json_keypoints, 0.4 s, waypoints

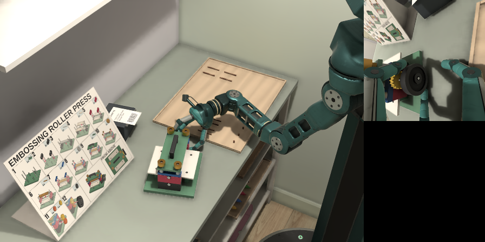R 416 -396 40, 77 6 -63, -62 -14 -77, 86, tips 0 -52 153, 43 25 153, -45 26 152. Base. Camera 963 876 1303, -30 -70 -65, -92 39 1
{"arm": {"points": [323.7, -403.3, 115.9, 449.2, -388.5, 80.9, 383.7, -403.0, -0.8], "thumb": [0.0, -51.6, 152.5], "index": [42.8, 24.7, 152.5], "middle": [-45.5, 26.2, 152.4]}, "base": [0.0, 0.0, 0.000]}

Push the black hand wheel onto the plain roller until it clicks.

{"arm": {"points": [310.9, -421.1, 124.8, 445.1, -404.4, 100.8, 362.3, -422.4, -2.6], "thumb": [0.0, -63.5, 152.5], "index": [55.0, 31.4, 152.4], "middle": [-65.9, 37.5, 151.3]}}
